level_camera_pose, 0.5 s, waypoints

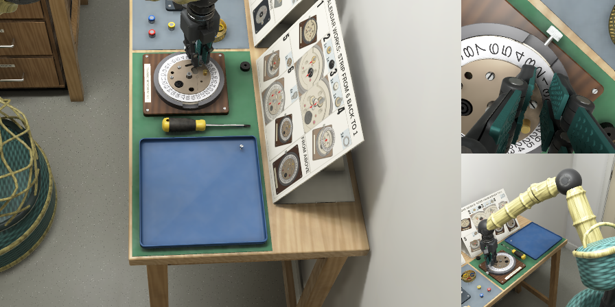R 9 1331 1114, -1 100 1, 88 1 47, 17. Camera 1396, 6 85 53, 100 -7 0
R502833529499600501588501547017

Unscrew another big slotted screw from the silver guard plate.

R506835529500600501588501453000
